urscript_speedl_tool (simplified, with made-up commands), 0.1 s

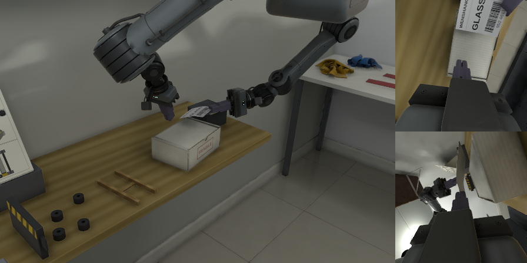R 69 516 1188, -89 9 -45, 15 98 -10, 0. L -79 507 1104, 23 91 36, 85 0 -53, 1. Base. Camera 660, 1 46 89, 100 -3 0

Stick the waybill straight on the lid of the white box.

right: speedl(in_tool([-0.094, 0.014, 0.140, -0.08, -0.14, 0.19]), a=5)
right: rq_move(255)
left: speedl(in_tool([0.000, 0.000, 0.000, 0.00, 0.00, 0.00]), a=5)
left: rq_move(240)
set_base([0.000, 0.000, 0.00])
